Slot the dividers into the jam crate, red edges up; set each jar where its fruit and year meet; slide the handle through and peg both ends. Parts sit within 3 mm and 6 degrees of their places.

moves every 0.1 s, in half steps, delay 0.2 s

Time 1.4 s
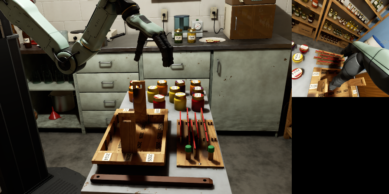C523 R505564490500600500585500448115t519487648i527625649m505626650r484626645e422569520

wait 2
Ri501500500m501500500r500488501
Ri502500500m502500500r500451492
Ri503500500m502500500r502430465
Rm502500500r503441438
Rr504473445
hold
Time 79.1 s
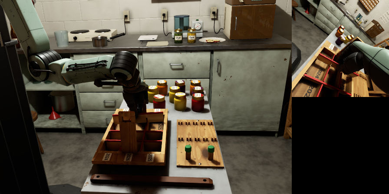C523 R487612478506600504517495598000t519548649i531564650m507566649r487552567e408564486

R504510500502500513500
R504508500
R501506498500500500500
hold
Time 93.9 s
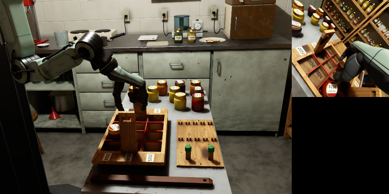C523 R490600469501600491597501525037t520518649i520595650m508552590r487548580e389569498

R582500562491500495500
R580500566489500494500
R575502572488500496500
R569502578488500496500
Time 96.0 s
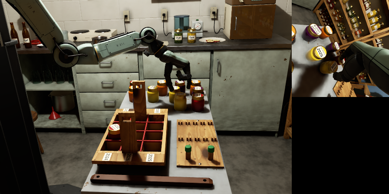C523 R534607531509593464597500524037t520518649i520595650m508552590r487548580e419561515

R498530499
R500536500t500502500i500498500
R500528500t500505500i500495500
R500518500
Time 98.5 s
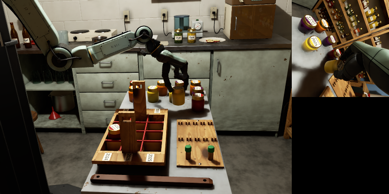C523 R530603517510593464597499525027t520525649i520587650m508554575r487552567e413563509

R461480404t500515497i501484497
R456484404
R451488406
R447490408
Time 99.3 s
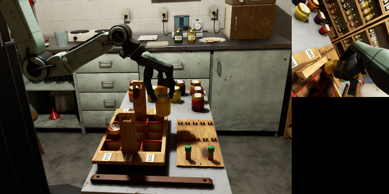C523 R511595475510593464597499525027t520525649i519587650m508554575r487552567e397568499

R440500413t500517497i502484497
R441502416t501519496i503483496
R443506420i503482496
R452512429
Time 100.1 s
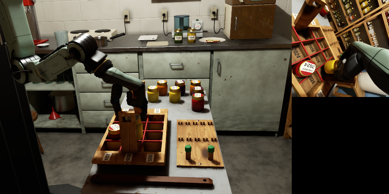C523 R486598440510593464597499525027t520525648i520587650m508554575r487552567e386569497

hold
Rt501518496i503482496
hold
hold
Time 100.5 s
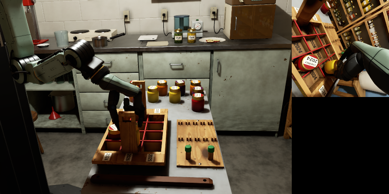C523 R484601438509593464597500525027t520525648i520587650m508554575r487552567e385570497

hold
R499506502
R500516504
R501530503
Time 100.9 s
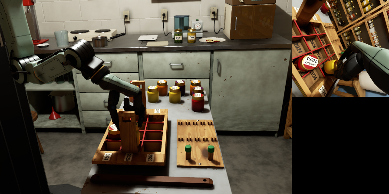C523 R484601438509593464597500524027t520525648i520587650m508554575r487552567e385570497

R500536500
R500538500
R500534500t501514497i501486497
R499526502t500505499i500495499
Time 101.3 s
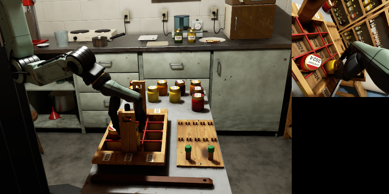C523 R484608438509593464597500524027t520525648i520587650m508554575r487552567e384570498

R499516502t500499500i500501500
hold
Ri501501500
Rt500499500i500501500
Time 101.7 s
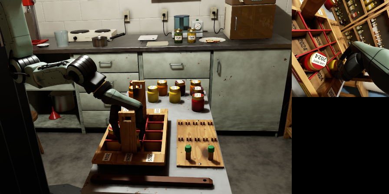C523 R485613438509593464597500524029t520523648i520588650m508554575r487552567e383570498

R500500500t500498500i500503500
Rt500495500i500505500m500499504r500498503
Rt500496500m500498508r500497507
Rt500498500i499502500m500498509r500497508
Rm500499508r500498507
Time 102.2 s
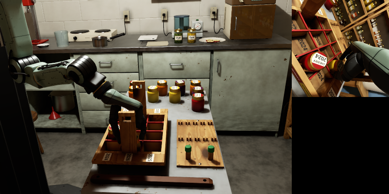C523 R485614438509593464597500524034t519519648i520592650m508553578r487551569e383570499

R500498500m500500506r500499505
R502488501
R504474505t500499500i500501500r500500502
R515458519502500501500m500501501
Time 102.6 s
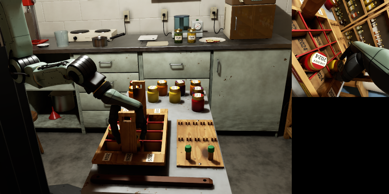C523 R484613438509593464597500524035t519518648i519594650m508552588r487548578e383570498

R527448535506500501500
R544454553508500502500i500501500
R556470569508500502500
R561486576510500503500
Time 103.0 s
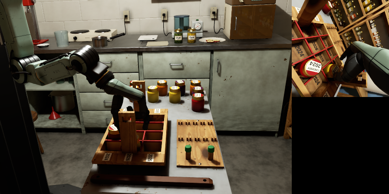C523 R489604444509594466597500524037t519518648i519594650m508553589r487548579e387569497

R563494577510500503500
R563498577511500501500
R560498578511498501500
R561498576511498501500
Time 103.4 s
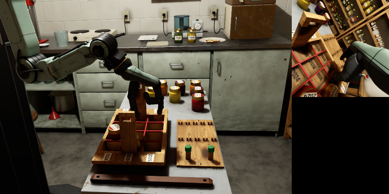C523 R501601459506596471597501524037t519518648i519595650m508553589r487548579e393569496

R563500577511500501500
R563500577511500501500
R560498578511500501500
R560498578511500501500
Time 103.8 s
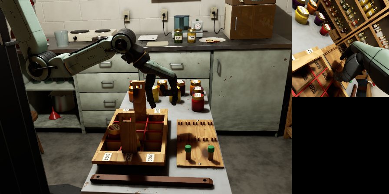C523 R517601479504598480597501524037t519518648i519595650m508553589r487548579e406566496

R561498576511500501500
R563498577511500501500
R563500577511500501500
R561500576512498499500
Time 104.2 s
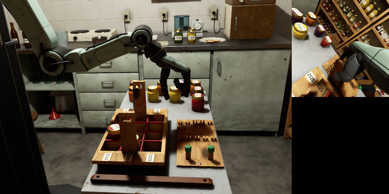C523 R528601494502599486597501524037t519518648i519595650m508553589r487548579e416563498

R561500576512498499500
R559506572511500501500
R554512565509500500500
R541518551507500499500
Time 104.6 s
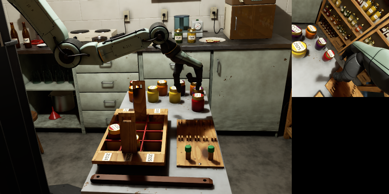C523 R542601512501600494597501525037t519518648i519595650m508553589r487548579e429557502

R529522536505500498500
R517522518
R508516506503500499500
R500510500
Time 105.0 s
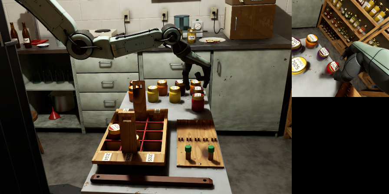C523 R553605525500600499597500525037t519518648i519595650m508553589r487548579e439550507

hold
hold
hold
R500500500
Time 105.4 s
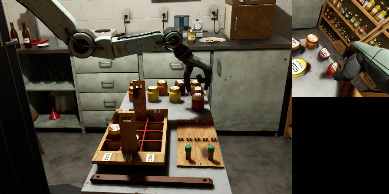C523 R553607525500600500597500525037t519518648i519595650m508553589r487548579e439550507

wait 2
R500510500
R501520498
R501530498
R501534498t500502500i500498500
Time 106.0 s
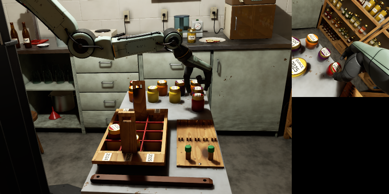C523 R553609525500600500597500525037t519518648i519595650m508553589r487548579e439550507

R500528500t500505500i500495500
R500518500i500495500
Rt500504500i500495500
Rt500503500i500496500
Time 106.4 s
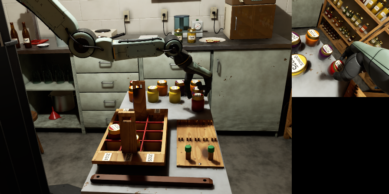C523 R553615525500600500597500525033t519520648i519592650m508553589r487548579e440549506

hold
Rt501509499i502489498m500500498r500501498
Rt502520496i503479495m500499496r500500496
Rt502527493i504472492
Rm500500496r500500497
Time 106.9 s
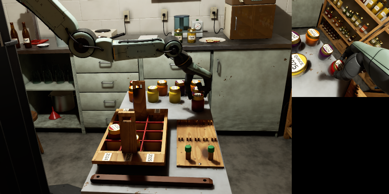C523 R553616525500600500597500525027t520524648i520588650m508553588r487549578e440549506

R500500500t502528493i504471493m500500496r500500497
Rm500500496r500500497
Rt502527493i504472493m500500496r500501497
Rt502524494i504475493m500500496r500501497
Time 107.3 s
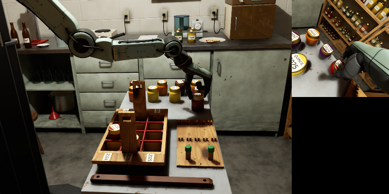C523 R553616525500600500597500525025t520525648i519587650m508552583r487548574e440549507

Rt501520496i503479495m500500496r500501497
R498494499t501516497i503483496r500501497
R497484496t501515497i502484497m500501498
R490466485t501514497i502486497r500501498
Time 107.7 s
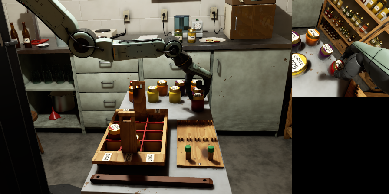C523 R553616525500600500597500525026t520525648i519587650m508552578r487550570e440549507

R477452467m500502499r500502499
R463450446m500501499
R454460430500502500500t501517497i502484497
R447472422t501518496i502483496
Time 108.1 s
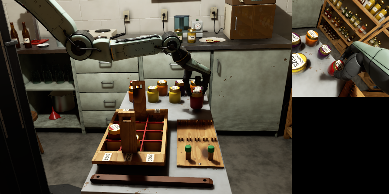C523 R550609522500600500597500525027t520524648i520587650m508554576r487551568e436552505

R444482418t501519496i502482496
R444486418i503482496
R442486417
R442486417
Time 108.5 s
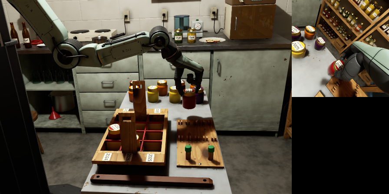C523 R538602503501600500597499524027t519524648i519587650m508554576r487552568e423559497

R442488417
R444488418
R444488418
R442488417
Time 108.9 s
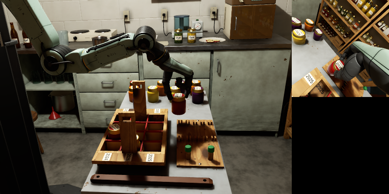C523 R526600487501600500597499524027t519524648i520587650m508554576r487552568e416562493

R443488415
R446490419
R448496424
R456504433
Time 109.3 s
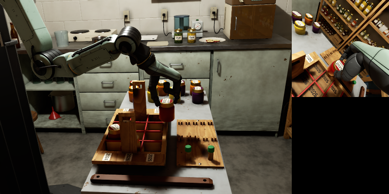C523 R514597469501600500597499524027t519524648i520587650m508554576r487552568e409564489

R465512447
R477516467
R488518484
R496512495
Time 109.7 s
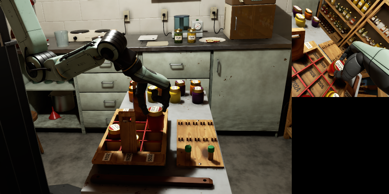C523 R504598454501600501597499524027t519524648i520587650m508554576r487552568e405565485

hold
R500500500
Rt502519496
hold
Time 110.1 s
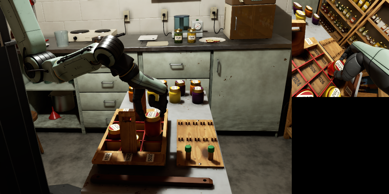C523 R502601452500600500597500524027t519524648i520587650m508554576r487552568e404565485

hold
R502506501
R503516499
R501528498
R501536498498500499500
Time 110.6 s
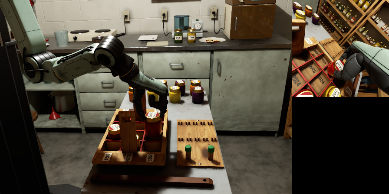C523 R503602452500600500597500524027t520524648i520587650m508554576r487552568e404565485

R500538500
R499534502t502515497i502486497
R500526500500500500500t500505499i500495499
R500516500t500499500i500501500
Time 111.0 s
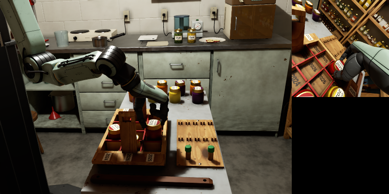C523 R503610452500600500597500524027t520524648i520587650m508554576r487552568e403566486

hold
Rt500499500
Rt500499500i500501500
Rt500497500i500503500
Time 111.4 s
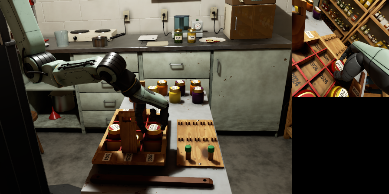C523 R503613452500600500597500524030t520522648i520589650m508554576r487552568e403566486

Rt500495500i500505500m500499504r500498503
Rt500497500m500499507r500497507
Rm500500507r500497508
Rm500500507r500499507
R500498500m499500506r500499505
R499486502m499499505r500500503
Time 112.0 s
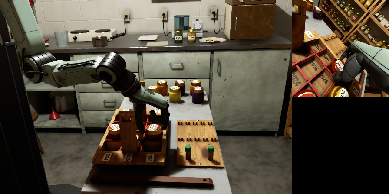C523 R503613452500600500597500524036t520519648i520594650m508553582r487549574e403566486

R503472506t500499500i500501500m500499503r500500502
R512458524498506499500m500500502
R521448545497512501500
R533456570497518501500
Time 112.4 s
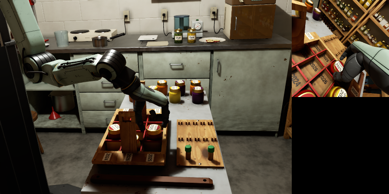C523 R503610452500600500597500524036t520518648i520594650m508552588r487549579e403566486

R542472586498522499500
R546488593496524498500
R545496594496526500500
R541500597496526500500
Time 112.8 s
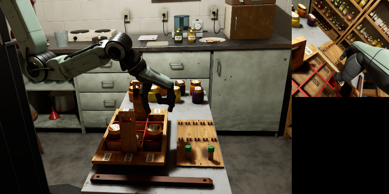C523 R510601466500600498599500511037t520518648i520595650m508553589r487549580e404566491

R537500597496524498500
R533500599496524498500
R529500599497524501500
R525500602497524501500
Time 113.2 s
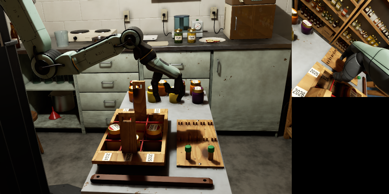C523 R519601488499600494600500491037t520518648i520595650m508553590r487549580e407566499

R522500603496526500500
R518500603496526500500
R515500603497524501500
R515500603497524501500
